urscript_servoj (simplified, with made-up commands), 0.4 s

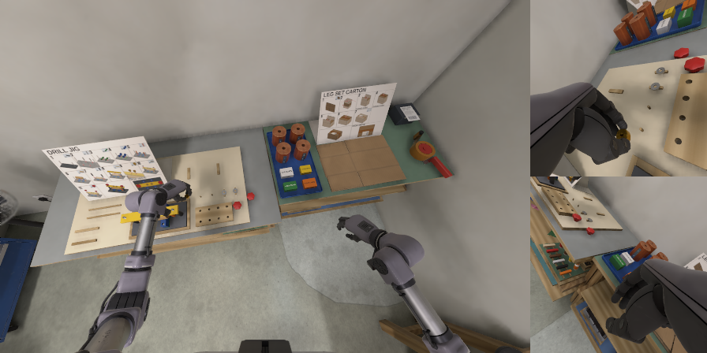R joints -34 41 129 41 -52 -13, 311 -320 188, 0 0 -100, 82 57 0, 22, tips 15 29 124, 22 66 126, 5 65 125, -11 40 66, -27 38 60. L joints 3 25 91 45 -62 -34, 480 371 126, 0 0 -100, -86 51 0, 12, tips 15 -32 124, 22 -60 126, 5 -59 125, -12 -41 57, -27 -39 52. Torso joints 638. Base. Head 0 66. Camera 220 0 928, 41 0 -91, 0 -100 0
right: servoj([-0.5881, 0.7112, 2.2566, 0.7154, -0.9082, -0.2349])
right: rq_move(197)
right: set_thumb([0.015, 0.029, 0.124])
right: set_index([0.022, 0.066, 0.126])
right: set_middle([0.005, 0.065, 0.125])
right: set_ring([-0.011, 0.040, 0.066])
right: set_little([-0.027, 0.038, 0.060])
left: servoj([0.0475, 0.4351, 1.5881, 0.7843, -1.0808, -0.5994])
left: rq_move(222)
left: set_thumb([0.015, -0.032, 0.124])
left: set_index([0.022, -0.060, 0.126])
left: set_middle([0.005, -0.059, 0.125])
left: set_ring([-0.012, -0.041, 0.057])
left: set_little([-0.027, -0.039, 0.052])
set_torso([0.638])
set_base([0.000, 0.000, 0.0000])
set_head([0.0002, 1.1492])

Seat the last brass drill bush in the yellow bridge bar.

right: servoj([-0.5876, 0.7083, 2.2569, 0.7131, -0.9113, -0.2359])
right: rq_move(198)
right: set_index([0.023, 0.067, 0.125])
right: set_little([-0.027, 0.037, 0.059])
left: servoj([-0.1113, 0.7742, 1.6534, 1.1117, -0.9546, -0.5884])
left: rq_move(255)
left: set_thumb([0.017, -0.052, 0.117])
left: set_index([0.021, -0.046, 0.121])
left: set_middle([0.005, -0.050, 0.121])
left: set_ring([-0.012, -0.042, 0.057])
left: set_little([-0.027, -0.039, 0.051])
